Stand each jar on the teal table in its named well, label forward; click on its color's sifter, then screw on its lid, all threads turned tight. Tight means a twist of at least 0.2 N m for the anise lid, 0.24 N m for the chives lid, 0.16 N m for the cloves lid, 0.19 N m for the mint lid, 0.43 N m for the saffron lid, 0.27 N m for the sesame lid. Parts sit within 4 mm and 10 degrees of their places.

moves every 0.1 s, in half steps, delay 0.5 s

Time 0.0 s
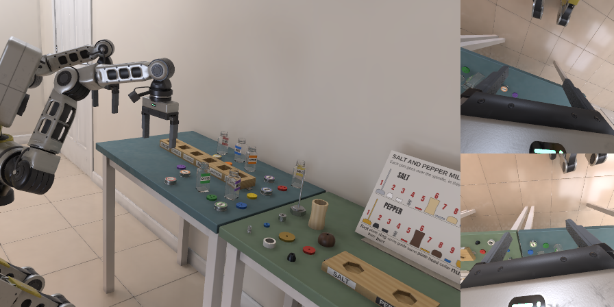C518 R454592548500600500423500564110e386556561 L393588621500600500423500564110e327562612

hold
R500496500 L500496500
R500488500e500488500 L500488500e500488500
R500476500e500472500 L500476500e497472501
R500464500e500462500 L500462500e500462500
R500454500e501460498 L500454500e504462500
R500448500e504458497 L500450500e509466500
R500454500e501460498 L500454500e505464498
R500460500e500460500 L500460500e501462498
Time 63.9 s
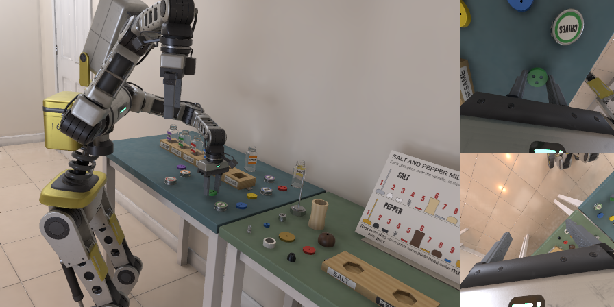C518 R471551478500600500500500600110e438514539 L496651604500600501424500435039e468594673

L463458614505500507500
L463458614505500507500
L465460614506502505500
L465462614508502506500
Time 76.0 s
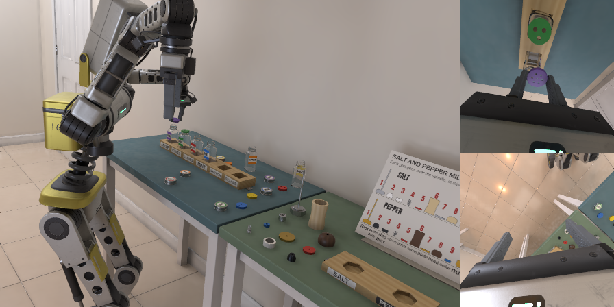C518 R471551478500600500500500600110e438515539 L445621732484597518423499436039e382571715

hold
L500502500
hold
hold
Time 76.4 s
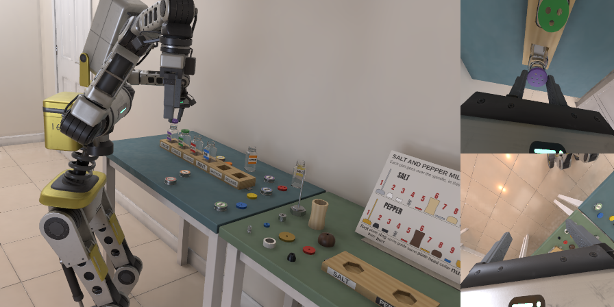C518 R471551478500600500500500600110e438515539 L444624736484597520423500436039e381572715

hold
L501508498
L502514501
L501514503
L498510504
L495504506
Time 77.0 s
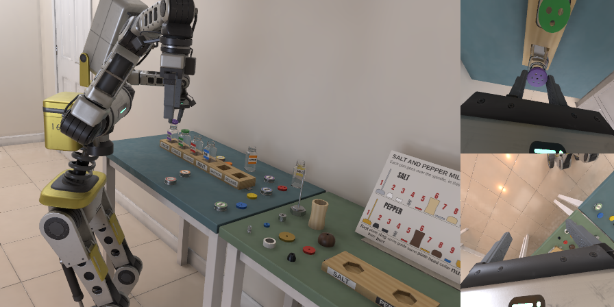C518 R471551478500600500500500600110e438515539 L444624736484597520423500436039e381572715

L492502507498500499500
L496502504488500492500
L499504502479500483500
L500506500475500478500
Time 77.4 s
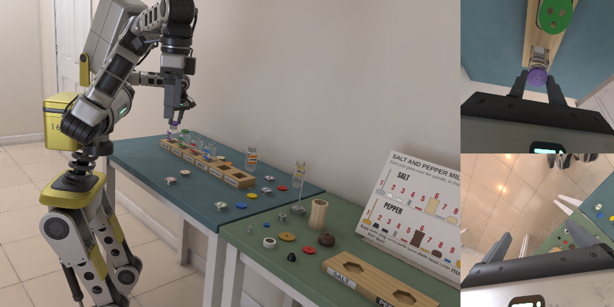C518 R471551478500600500500500600110e438515539 L444627736484597520423500436039e381572715

L500504500477500479500
L501504498486500488500
L504504496496500496500
hold
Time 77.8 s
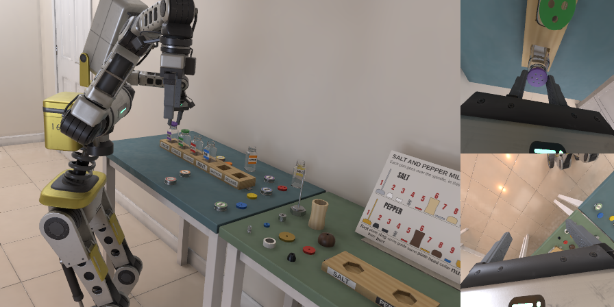C518 R471551478500600500500500600110e438515539 L443627737488598514423499436039e378572714

hold
hold
L500508500
L500516500
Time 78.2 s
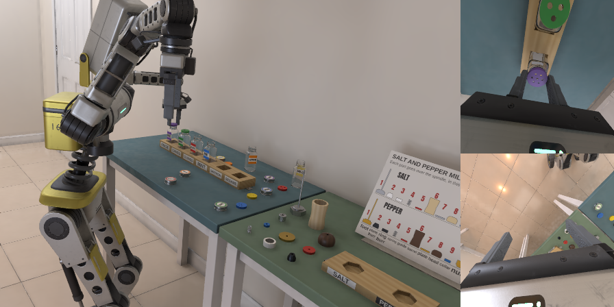C518 R471551478500600500500500600110e438515539 L443628737500600500423500436039e375572713

L500522500
L500530500
L500534500
L499538502
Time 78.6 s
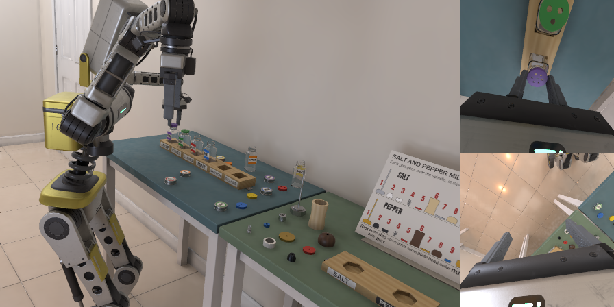C518 R471551478500600500500500600110e438515539 L443629736500600500423500436039e375572713

L499528502
L499524502
L499512502
L499496502
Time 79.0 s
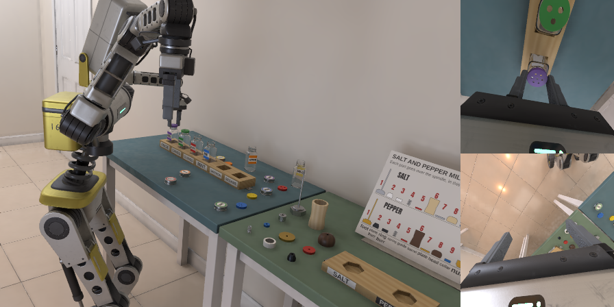C518 R471551477500600500500500600110e438515539 L443630736501600501423501436039e375572713

L499484502
L500476500e502504501
L498480499e502504501
L500490500e502502501
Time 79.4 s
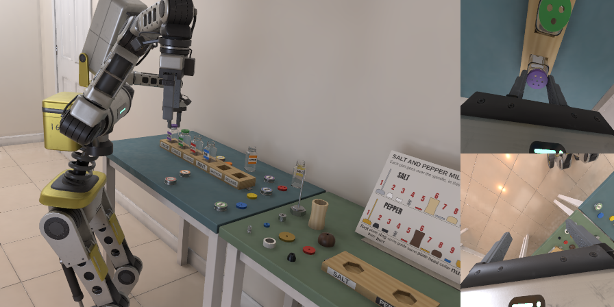C518 R471551477500600500500500600110e438515539 L443631736501600501423501436039e375572713

hold
hold
hold
L500514500
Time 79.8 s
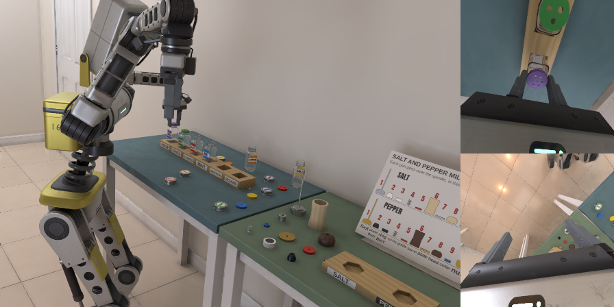C518 R471551478500600500500500600110e438515539 L443628736500600500423500436039e375573713

L500528500
L500522500
L500508500500500500518
hold
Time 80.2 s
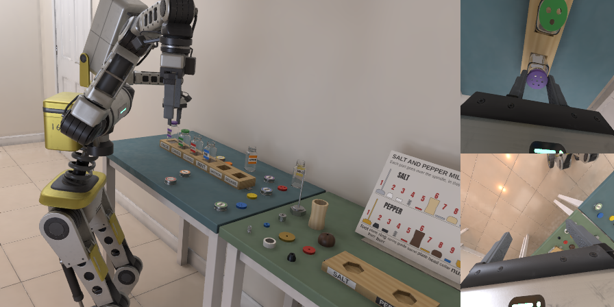C518 R471551478500600500500500600110e438515539 L443627736500600500423500436039e375573713

hold
hold
L500498500
L501486498
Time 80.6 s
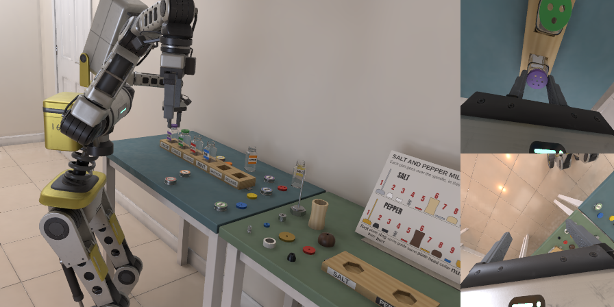C518 R471551478500600500500500600110e438515539 L443631736500600500423500436055e375573713

L504470493
L512456468500496500500
L523452440500492500500
L535468412500488500500e519506507
L545488393500486500513e532510512
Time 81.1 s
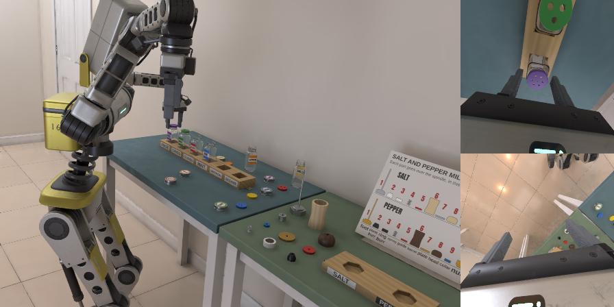C518 R471551478500600500500500600110e438515539 L443631736500600500423500436057e375573713

L548498383500486500500e546508514
L547502380497484501500e559510516
L548502383497484501500e572514516
L548504383498484499500
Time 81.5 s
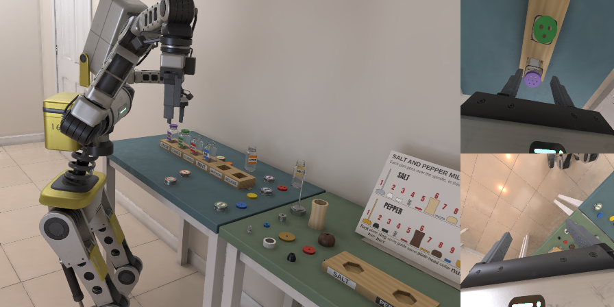C518 R471551478500600500500500600110e438515539 L447622727500600500426500433057e377573714

L548508383500484500500
L548512383500484500500
L548516383498484499500
L547520385498484499500
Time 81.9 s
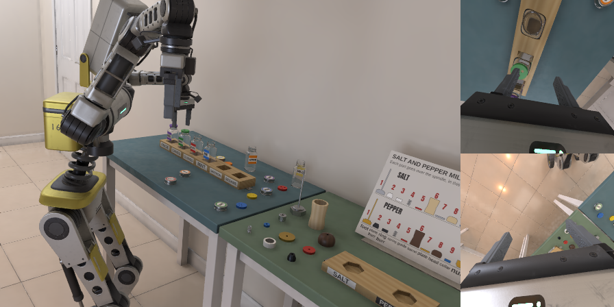C518 R471551478500600500500500600110e438515539 L458621701500600500434500425070e390575717

L547522385500484500500e624526462
L546524382500484500500e622520449
L546524382498484499500
L547524385498484499500
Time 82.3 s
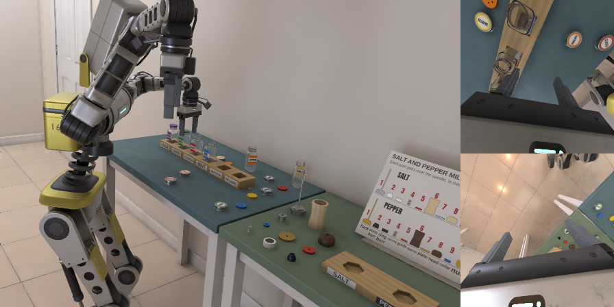C518 R471551478500600500500500600110e438515539 L468623675500600501443500418070e415581717

L547524385498486499500
L547524385498486499500
L547524385500484500500
L547524385500484500500
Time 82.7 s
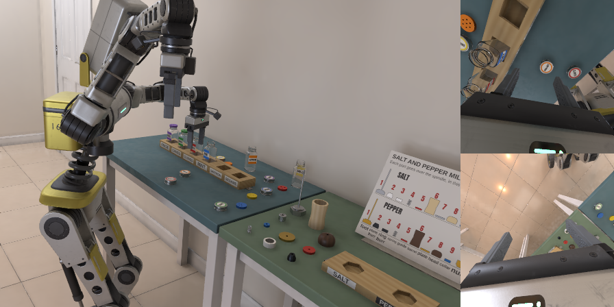C518 R471551478500600500500500600110e438515539 L479628649500600501453500411070e442586706

L547524385499486497500
L547524385499486497500
L547524385498484499500
L545526393498486499500
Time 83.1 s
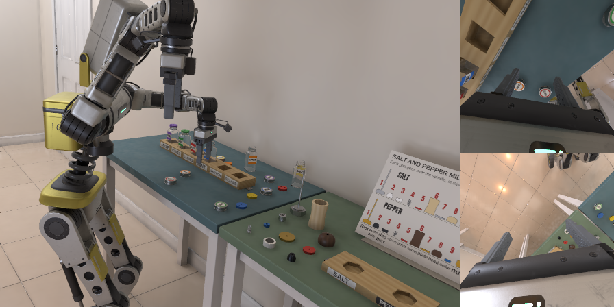C518 R471551478500600500500500600110e438515539 L489633623500600500464500407070e462591685

L536528415498490499500
L527528442498492499500
L516526468
L509520487
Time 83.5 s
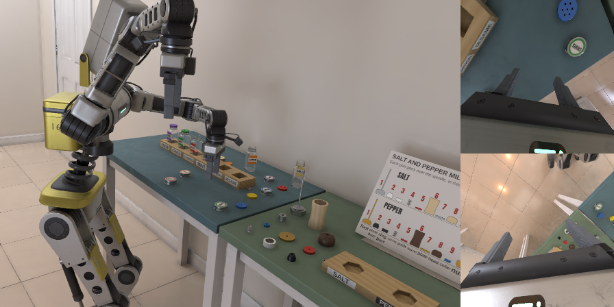C518 R471551478500600500500500600110e438515539 L499639597500600501475500403070e473593660

L504514496
L500508500500498500500
hold
L500502500
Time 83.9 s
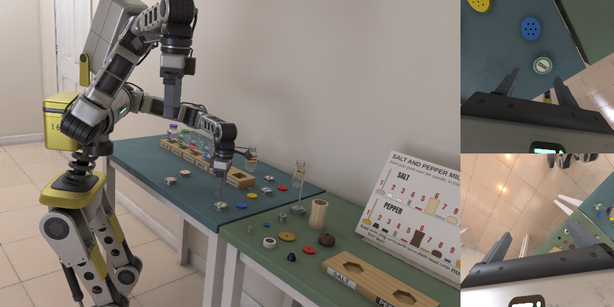C518 R471551478500600500500500600110e438515539 L506645581499600500483500402070e474594645

hold
hold
hold
L500508500
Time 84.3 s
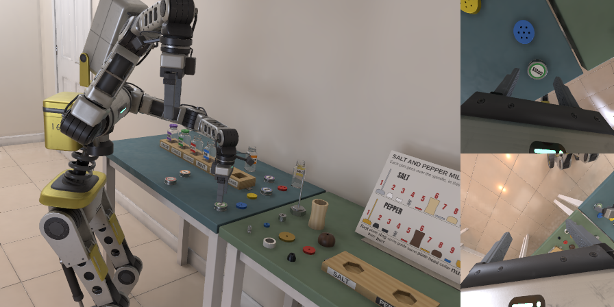C518 R471551478500600500500500600110e438515539 L506647579500600500483500401070e474595644

L500520500
L501532498
L501540498
L500536500
L500524500
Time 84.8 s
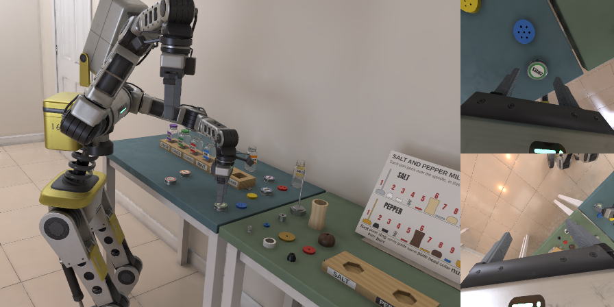C518 R471551478500600500500500600110e438515539 L507648579500600500483500401070e474596644

L500512500
hold
hold
L500500500501500498465
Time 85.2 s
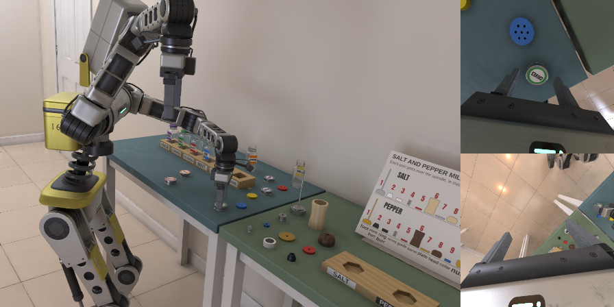C518 R471551478500600500500500600110e438515539 L507655579499600500484500401070e473599643

hold
hold
hold
hold
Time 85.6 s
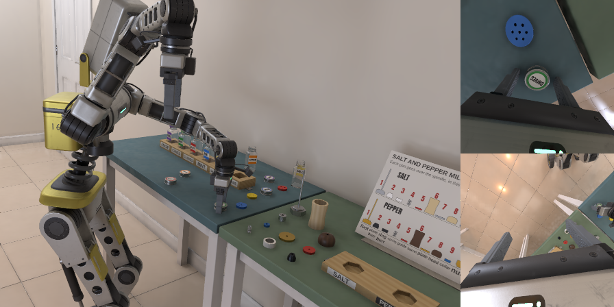C518 R471551478500600500500500600110e438515539 L507657579500600500483500401070e473600643

hold
hold
hold
hold
hold
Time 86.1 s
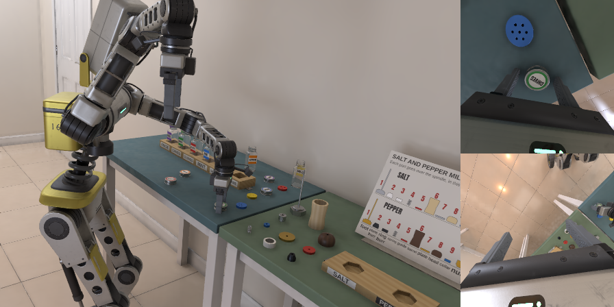C518 R471551478500600500500500600110e438515539 L507658579500600500483500401067e473600643

L500486504
L496472512498494499500
L487462534498480499500
L478460561498466499500
L472462587496450498500
L466468604496440498500
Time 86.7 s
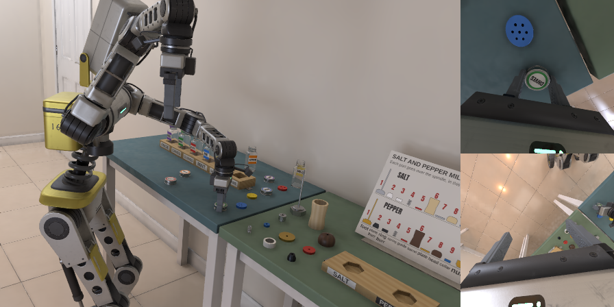C518 R471551478500600500500500600110e438515539 L507657579500600500483500401045e473599644

L460470612496436498500
L459468614495434497500
L460468614495434497500
L460470614494434499500
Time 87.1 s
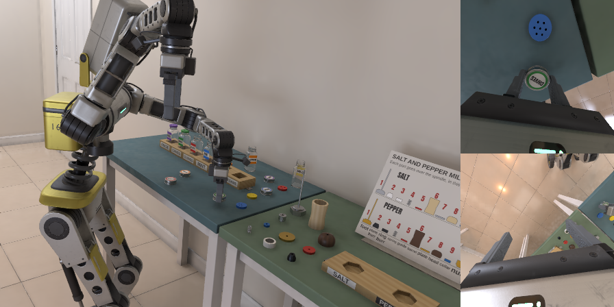C518 R471551478500600500500500600110e438515539 L503649589502600498503498400045e472598659

L460470614493434501500
L460468614491436500500
L459468614491436500500
L461468613491434500500
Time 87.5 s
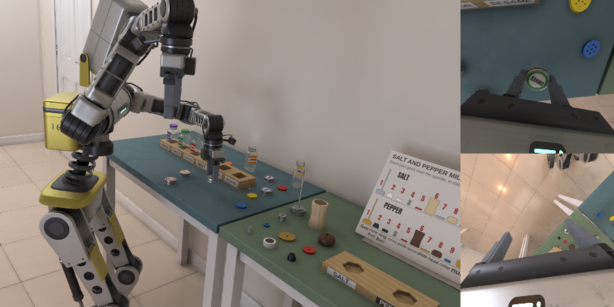C518 R471551478500600500500500600110e438515539 L495641614507600496550493413045e461597684

L461468613491434500500
L461468613488436501500
L461468613488436501500
L461468613488436501500
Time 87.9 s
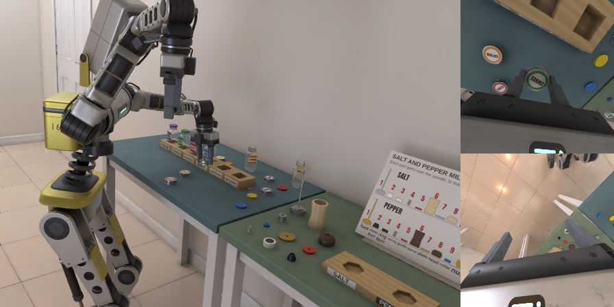C518 R471551478500600500500500600110e438515539 L486634639510599494585488448045e441592706

L460472614488436501500e376450507
L459476616486436502500
L459480616486436502500
L460486614486436502500
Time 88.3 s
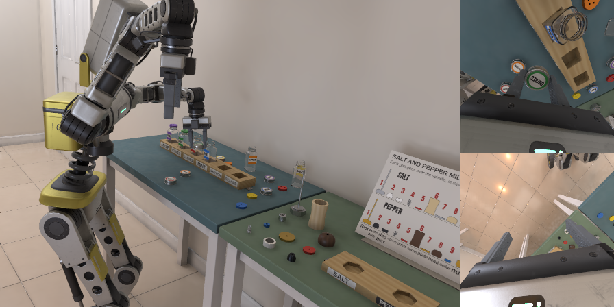C518 R471551478500600500500500600110e438515539 L477627664514599492599486497045e413581717

L463492609486440502500e436482481
L467498597487446503500
L474506574489458504500
L481512551494470504500
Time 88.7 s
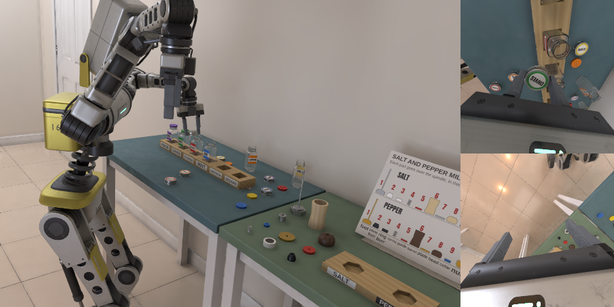C518 R471551478500600500500500600110e438515539 L468621690518598489588489546045e387571716

L490516529497484501500
L495516513498494499500
L499510506500498500500
L499506502
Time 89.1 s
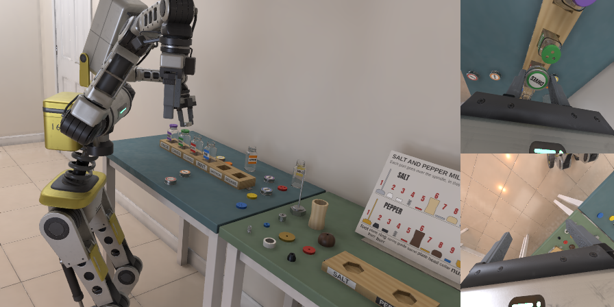C518 R471551478500600500500500600110e438515539 L460620712522597487560497580045e376568713

L501504498
L501502498500500500500
hold
hold
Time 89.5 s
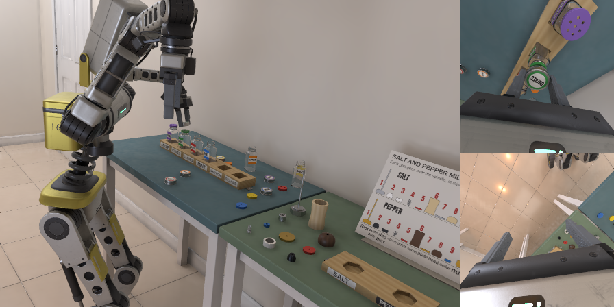C518 R471551478500600500500500600110e438515539 L458623718523596487551500586045e375567712

L498510499
L496518498
L497516501
L500510500
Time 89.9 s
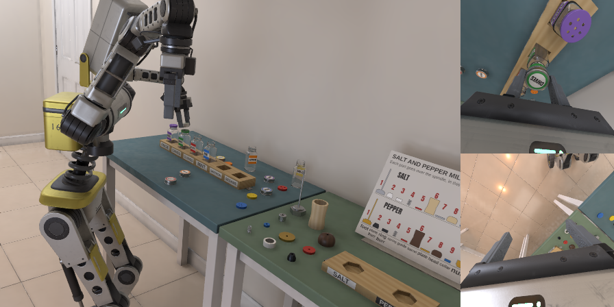C518 R471551478500600500500500600110e438515539 L458624718522597487550500586045e375567712

L509504496
L513502493503500504500
L509502496509500513500
L504504497512500524500
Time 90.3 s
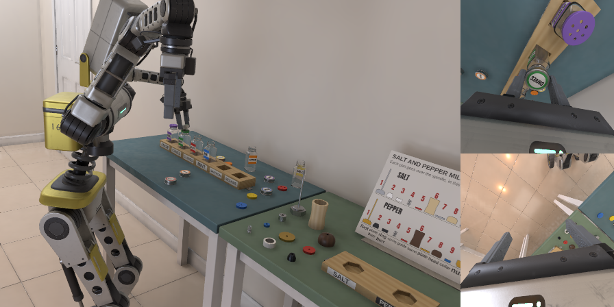C518 R471551478500600500500500600110e438515539 L458626718522597487550500586045e375567712

L500506500515500528500
L499508502515500528500
L497506501512500517500
L497504501504500506500
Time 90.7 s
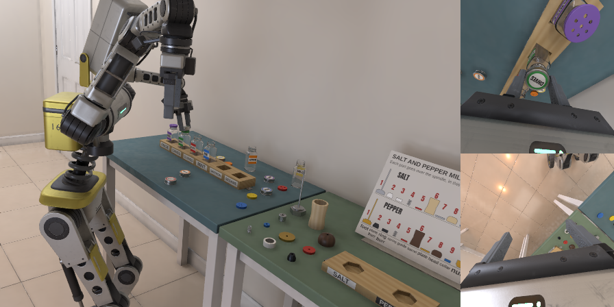C518 R471551478500600500500500600110e438515539 L460627717518598490550499586045e378567714

L497502501
hold
hold
hold
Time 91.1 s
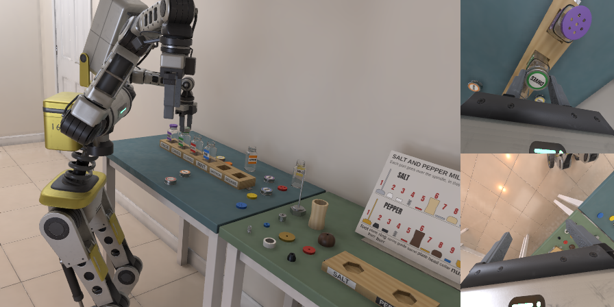C518 R472551478500600500500500600110e438515539 L460629717500600501550500586045e388569716

L500506500
L500512500500504500500
L500508500500530500500
L500504500500560500500e502508501
L500504500500584500500
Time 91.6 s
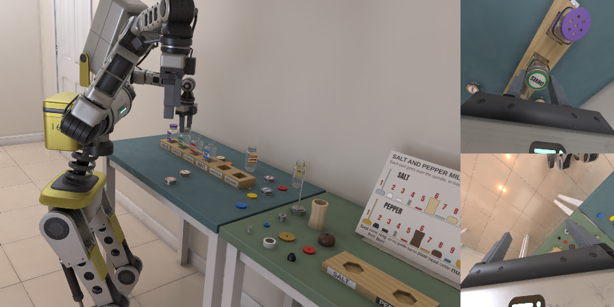C518 R471551478500600500500500600110e438515539 L459629717499600500550500586045e388569716

L500504500500602500500
L500504500500608500500
L500504500500610500500
L500504500500610500500
